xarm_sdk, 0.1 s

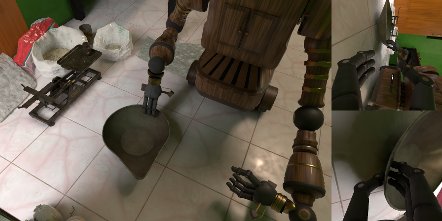R 360 -283 69, 42 9 -90, 88 20 43, 0, tips 0 -6 143, 23 17 147, 0 9 146, -23 8 145. L 534 167 156, -24 -95 -18, -4 -18 98, 55, tips 0 37 145, 23 -35 146, 0 -35 146, -23 -35 146. Camera 986 84 967, -58 -26 -77, -46 89 4
right.set_servo_cartesian([360.4, -283.3, 69.4, 154.4, 0.4, 102.8])
right.set_gripper_position(0)
right.move_thumb(0.0, -6.4, 143.1)
right.move_index(23.0, 16.6, 147.3)
right.move_middle(0.0, 9.3, 145.9)
right.move_ring(-23.0, 8.1, 144.8)
left.set_servo_cartesian([533.6, 167.3, 155.5, 100.6, 0.1, -13.9])
left.set_gripper_position(368)
left.move_thumb(0.0, 37.0, 144.9)
left.move_index(23.0, -35.3, 146.4)
left.move_middle(0.0, -35.2, 146.4)
left.move_ring(-23.0, -35.2, 146.4)

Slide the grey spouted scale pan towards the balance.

right.set_servo_cartesian([356.6, -270.4, 70.1, 154.7, 0.0, 111.3])
right.move_thumb(0.0, 20.0, 125.5)
right.move_index(23.0, -5.8, 138.0)
right.move_middle(0.0, -6.3, 138.8)
right.move_ring(-23.0, 1.0, 141.8)
left.set_servo_cartesian([533.5, 167.3, 155.3, 100.6, 0.1, -13.9])
left.set_gripper_position(365)
left.move_thumb(0.0, 36.6, 144.8)
left.move_index(23.0, -35.1, 146.5)
left.move_middle(0.0, -35.1, 146.5)
left.move_ring(-23.0, -35.1, 146.5)
